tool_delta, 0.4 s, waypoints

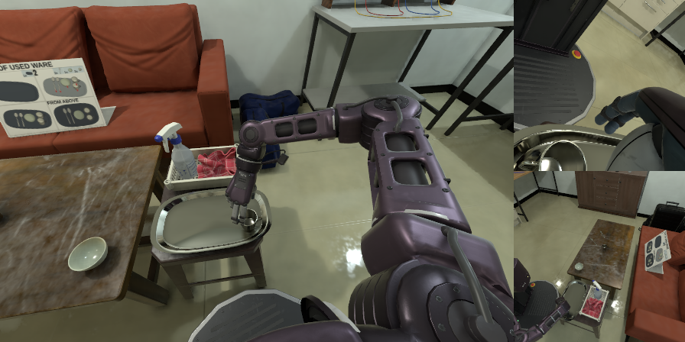R -29 462 269, 0 100 0, -37 0 -93, 70, tips 13 -2 104, 20 81 105, 5 80 105, -9 34 56, -18 33 50. Base. Head -24 49. Camera 564, 0 75 66, 100 0 0

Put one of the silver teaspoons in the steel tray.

R500500501500500498510t500491499i498508499m498509500r498554547l494549539 B500500500
